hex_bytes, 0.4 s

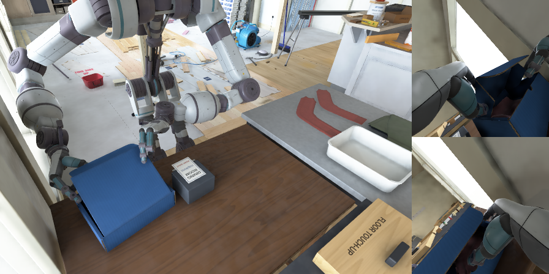R -370 630 547, 92 31 -24, -26 3 -96, 72, tips 21 -5 153, 22 120 155, 8 55 93. L -190 601 635, 0 58 -82, 9 81 57, 25, tips 21 -27 153, 22 -90 155, 9 -54 91. Base. Camera 736, 2 61 79, 100 -3 0

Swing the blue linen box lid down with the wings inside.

8008017BF8008008006728008008008008008008008008007E47F57EC6DD9088D0CFE800800800800800800800800800800800800
